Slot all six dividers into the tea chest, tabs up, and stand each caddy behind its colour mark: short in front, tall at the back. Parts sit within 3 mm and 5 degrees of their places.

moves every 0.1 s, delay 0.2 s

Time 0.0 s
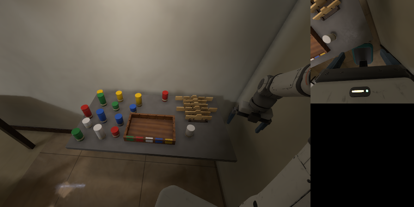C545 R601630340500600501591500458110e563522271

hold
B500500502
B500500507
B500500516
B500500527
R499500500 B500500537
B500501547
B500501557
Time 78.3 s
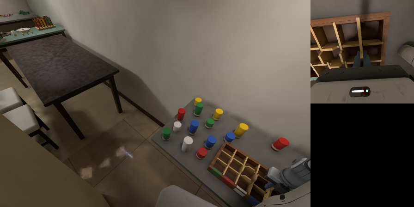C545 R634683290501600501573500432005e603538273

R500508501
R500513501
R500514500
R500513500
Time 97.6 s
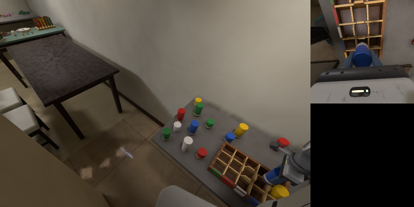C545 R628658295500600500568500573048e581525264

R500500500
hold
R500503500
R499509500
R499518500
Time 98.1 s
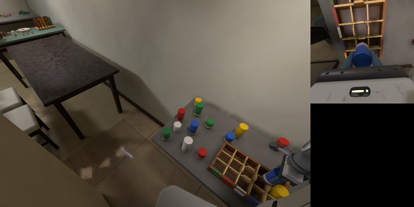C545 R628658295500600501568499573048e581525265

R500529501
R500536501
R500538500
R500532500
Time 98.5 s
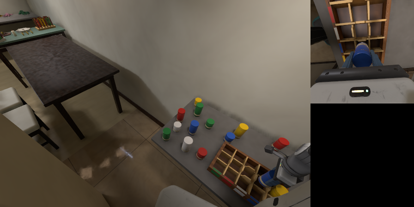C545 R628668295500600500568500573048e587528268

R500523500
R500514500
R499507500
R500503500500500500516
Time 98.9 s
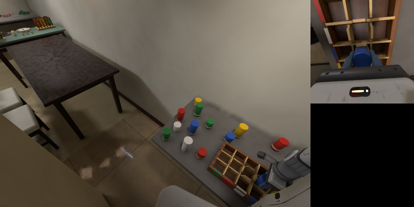C545 R628680295500600500568500573048e597535275

hold
hold
hold
hold
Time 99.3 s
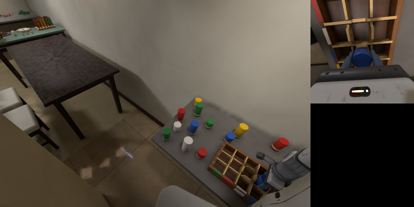C545 R628681295500600500568500573055e598537276

hold
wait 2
R500494499
R500486499
R500474499
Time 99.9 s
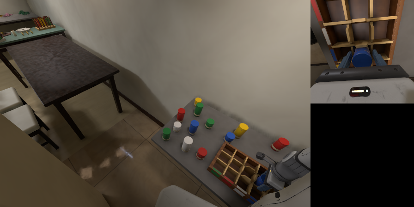C545 R628682295500600500568500573064e598537276

R502465498500502500500
R509464489500507500500
R518469479500513500500
R525477471500517500500
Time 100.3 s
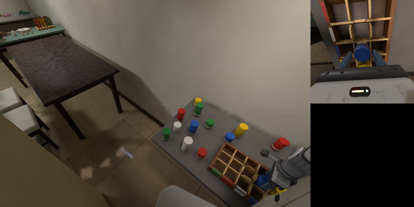C545 R628672295500600500569500573064e591531271

R527484468500519500500
R527489467500520500500
R528491467499520500500
R528494467499520500500
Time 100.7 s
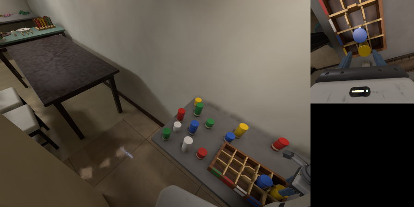C545 R637661284500600501583499555064e588527261

R528497468500519500500
R527502468500519500500
R527506468499519500500
R522516473499516500500
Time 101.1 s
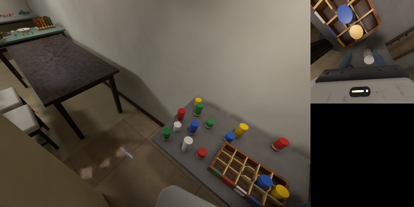C545 R649659270500600501596500529064e592528255

R517523480500512499500
R509523490500507499500
R503517496
R500510500
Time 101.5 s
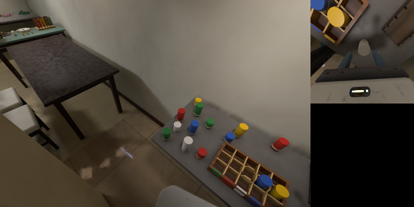C545 R659665259500600501600500506064e602533251

hold
R500501500
hold
hold
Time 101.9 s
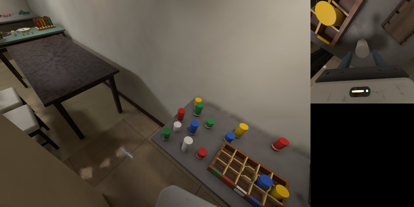C545 R659670258501600501600499504064e605535251

R500505500
R500510500
R500517500
R500520500
R500518500
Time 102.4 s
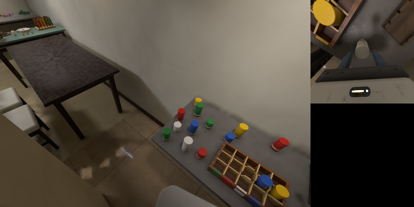C545 R660672258501600501600499504064e607536251

R500512500500500500492
R500506500
R500503500
hold
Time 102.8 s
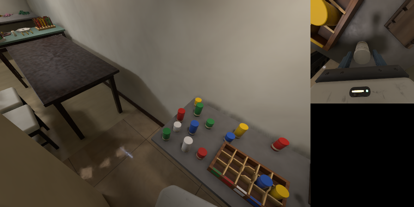C545 R660679258500600501600500504064e612540251

hold
R500499500500500500485
hold
R500500500
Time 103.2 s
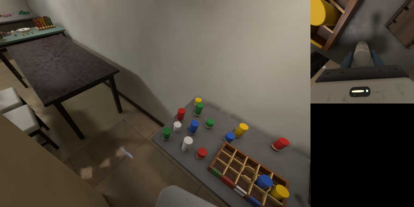C545 R660680258501600501600499504056e613541252

hold
R500499500500500500492
R500494500
R500487500
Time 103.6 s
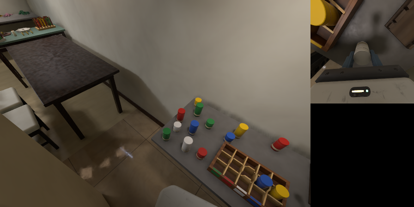C545 R660680258500600501600499504047e613541252

R498475501
R497463503
R492454509
R486451516
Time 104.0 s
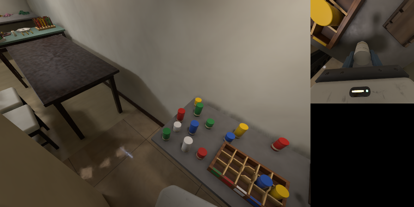C545 R659672258501600501600499504047e609538251

R479455524
R474462530
R469471535
R466477538
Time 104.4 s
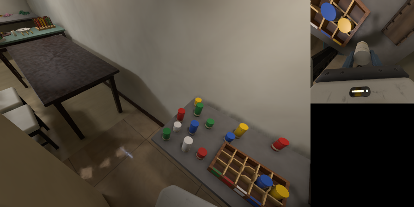C545 R652653266501600500600499504047e592527252

R464484540
R463489541
R463494542
R463499543
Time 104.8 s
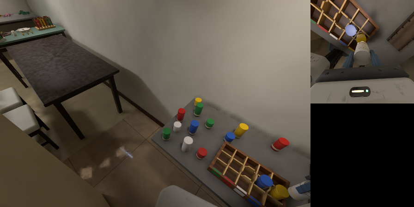C545 R638644282501600500600499504047e577522255

R464508541
R467518537
R476527527
R486531517
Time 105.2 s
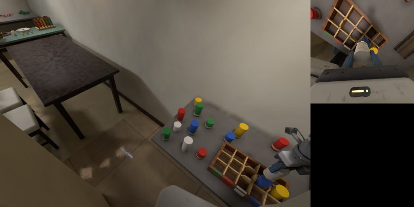C545 R622645299501600500600499504047e570520259

R493527508
R498518503
R499510500
R500505500
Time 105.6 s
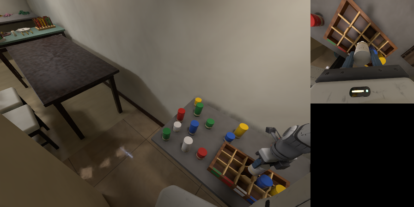C545 R617656305500600501600500504047e574523267

hold
hold
hold
R500505500
R500511500
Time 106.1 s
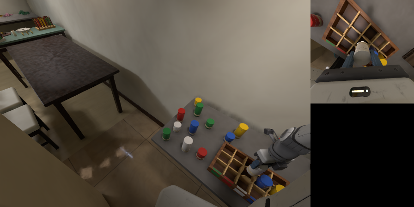C545 R617658306500600501600500504047e576524269

R500521500
R500529500
R500533500
R500531500
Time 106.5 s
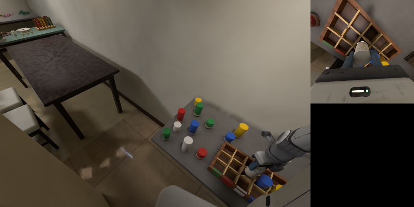C545 R617665306500600501600500504047e580526272

R500523500
R500514500
R500507500
R500503500500500500516
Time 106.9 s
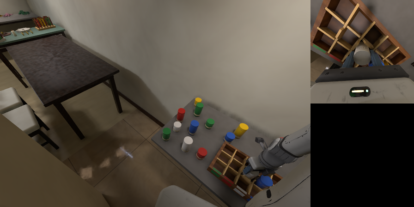C545 R617677306500600501600500504047e588533279

R500501500
hold
hold
hold
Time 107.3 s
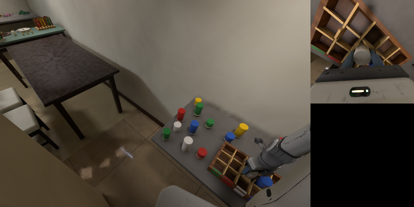C545 R617678306500600501600500504054e590534281

hold
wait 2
R500494500
R500487500
R503477501500499500500
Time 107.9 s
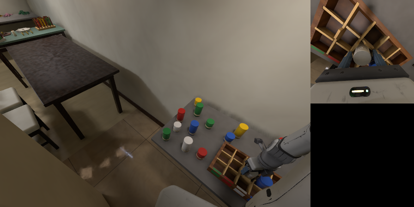C545 R617678306500600501600500504063e590534281

R508470505500497500500
R521470513500493500500
R534476520500489500500
R544483526500486500500
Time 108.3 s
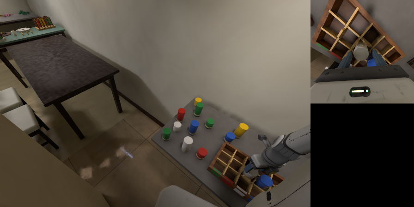C545 R619669307500600501600500506063e585529276

R547488528500484500500
R548491529500484500500
R549494529500484500500
R549496529500484500500
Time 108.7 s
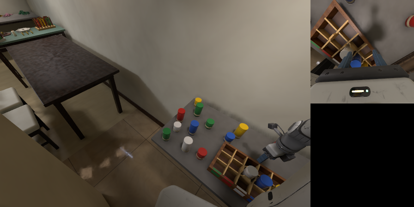C545 R635661317500600501597500525063e588532277

R549497529500483499500
R549499529500483499500
R549501530500484499500
R548505530500484500500
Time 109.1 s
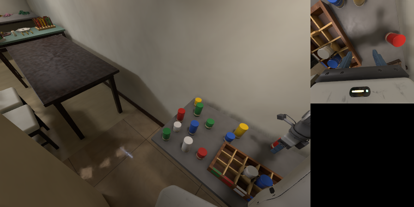C545 R655659329500600500588500547063e599541284

R546508528501484500500
R539515523501487499500
R530520517501491499500
R517519510500495499500
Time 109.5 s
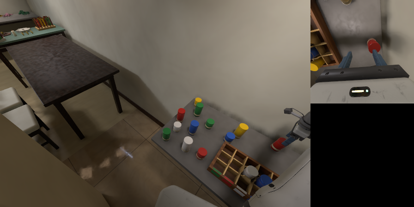C545 R675660341499600500574501567063e611556292

R506515504
R500509501
R499505500501500500500
hold
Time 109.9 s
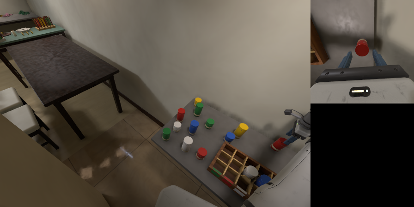C545 R683668346500600500568500573063e617567296

hold
hold
R500505499
R501512499
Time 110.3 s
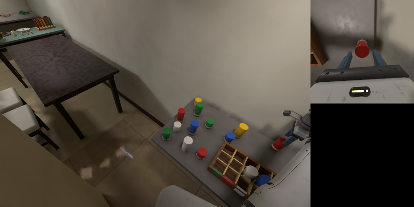C545 R683669346500600501568499573063e618568296

R500522500
R500528500
R500526500
R500517500500500500492
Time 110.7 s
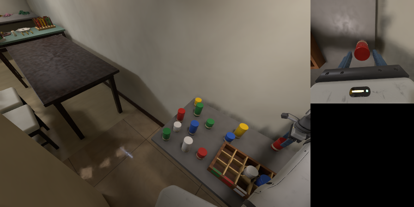C545 R683676346500600501568499573063e619570297

R500509500
R500504500
R500501500
hold
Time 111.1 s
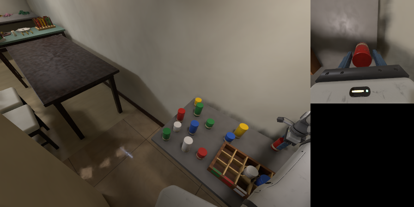C545 R684683346500600501568500573058e621575298

R499500500500500500486
R500500500
hold
hold
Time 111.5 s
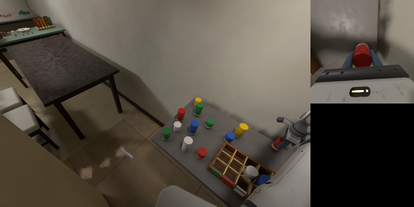C545 R683683346500600501568499573048e621575298

R500499499500500500492
R500494499
R499487499
R494475498
R486466495
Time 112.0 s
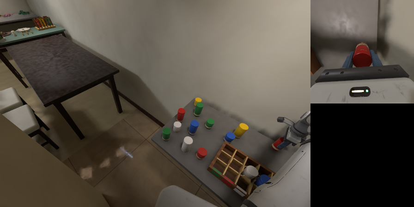C545 R683681346500600501568500573047e620574298

R474462490
R463464486
R456468483
R454471482
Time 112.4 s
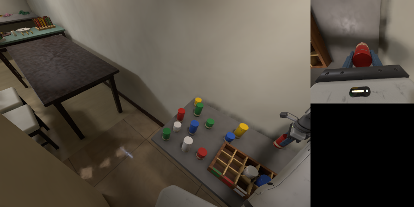C545 R676668343500600501568499573047e615563295

R452474481
R451477481
R450479481
R450480481
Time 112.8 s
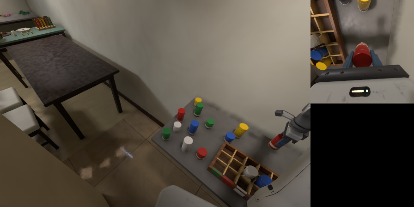C545 R656657335500600501568499573047e601544288

R450482480
R449484480
R448487480
R448491480
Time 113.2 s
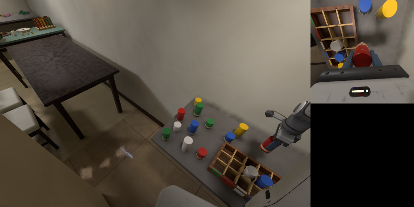C545 R636649327500600501568499573047e586531279

R450499481
R453508482
R464519486
R477526491
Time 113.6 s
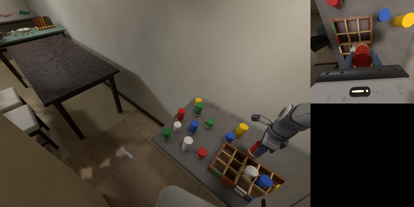C545 R614647319500600501568499573047e572523270

R490524496
R497517499
R499509500
R500505500
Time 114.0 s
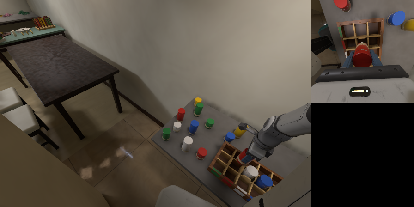C545 R606656315500600501568500573047e570523271

hold
hold
hold
R500505500
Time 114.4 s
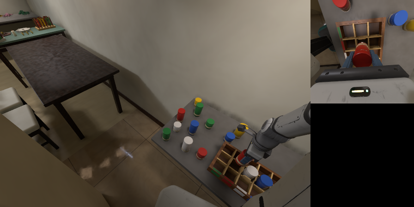C545 R606658316500600501568500573047e572524273

R500513500
R500525500
R500533500
R500537500
R500536500
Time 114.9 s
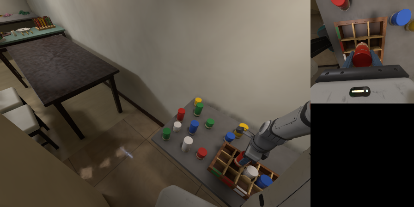C545 R606664316500600501568500573047e575526277

R500528500
R500518500
R500509500
R499505500500500500517
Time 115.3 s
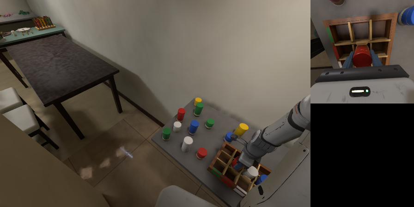C545 R606679316500600501568500573047e583534287

hold
R500500500
hold
hold
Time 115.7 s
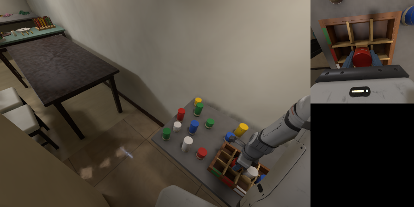C545 R606681316500600501568500573047e585536289

hold
hold
hold
R500494500
R500486500
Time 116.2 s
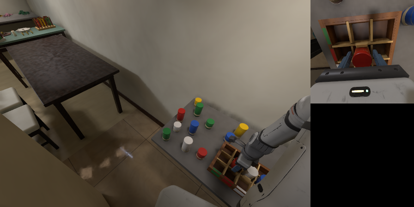C545 R606681316500600501568500573064e585536289

R499475500
R496467501
R485467507
R472472515
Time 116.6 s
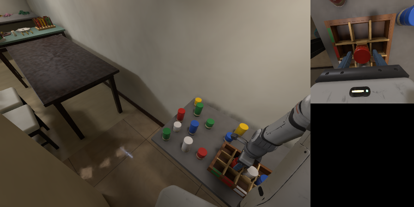C545 R605674316500600501568500573064e582532285

R460479522
R453485525
R450489526
R449492527
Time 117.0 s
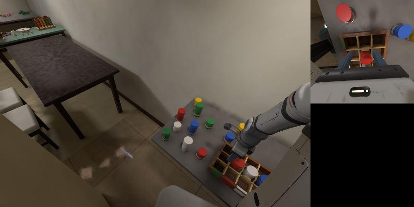C545 R593663323500600501568499573064e570526279

R449494527
R449496528
R448497528
R448498528
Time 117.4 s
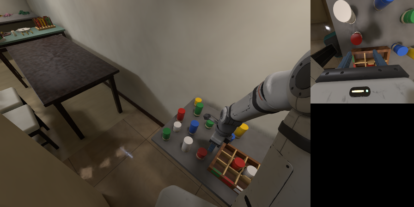C545 R571660334500600501568499573064e559525281

R448499528
R449500528
R449501528
R448503527
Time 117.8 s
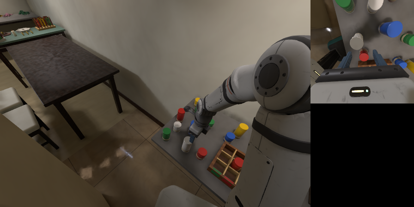C545 R549659345500600501568500573064e550527286

R448506528
R450509527
R458515523
R467519518
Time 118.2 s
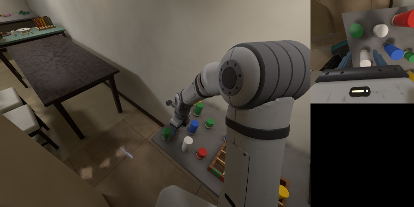C545 R528660356500600500568500573064e540531294

R481519510
R492515504
R499510501
R500505500
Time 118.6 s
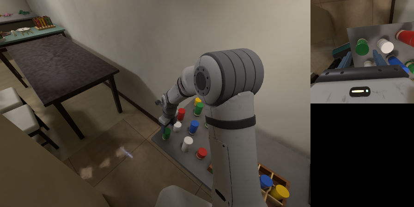C545 R516667362500600500568500573064e532538302

R500502500
hold
hold
R501505500
R501512500
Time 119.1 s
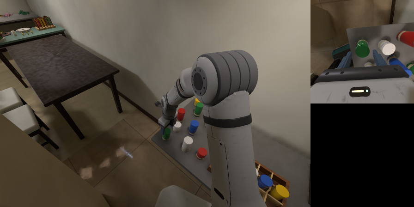C545 R516669362499600501568500573064e532539304

R501523500
R500529500
R500526500
R500517500500500500491
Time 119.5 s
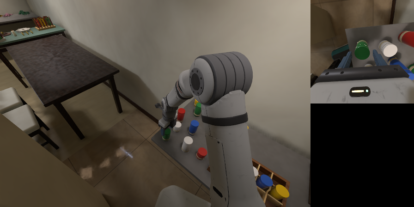C545 R516674362499600501568500573064e531542308

R500509500
R500504500
hold
hold
